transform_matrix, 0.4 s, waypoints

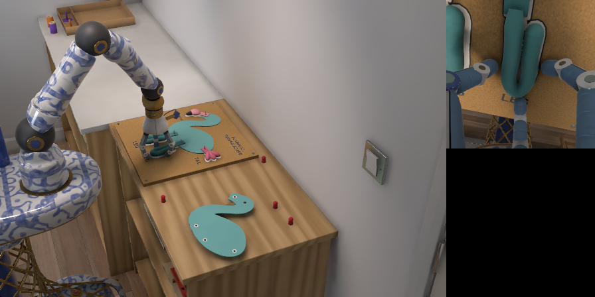R 444 102 29, -1 1 -100, -22 -98 0, 60, tips 0 -39 147, 32 18 146, -33 18 146. Base. Camera 45 -1510 1151, 31 77 -56, 92 -38 -2
matrix: 0.975 -0.220 -0.014 0.444 -0.220 -0.975 0.007 0.102 -0.015 -0.004 -1.000 0.029; gripper: 0.060; thumb: 0.000 -0.039 0.147; index: 0.032 0.018 0.146; middle: -0.033 0.018 0.146
base: 0.000 0.000 0.000

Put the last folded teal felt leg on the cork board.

matrix: 0.975 -0.220 -0.015 0.444 -0.220 -0.975 0.008 0.101 -0.016 -0.004 -1.000 0.038; gripper: 0.067; thumb: 0.000 -0.040 0.147; index: 0.038 0.022 0.146; middle: -0.034 0.019 0.146
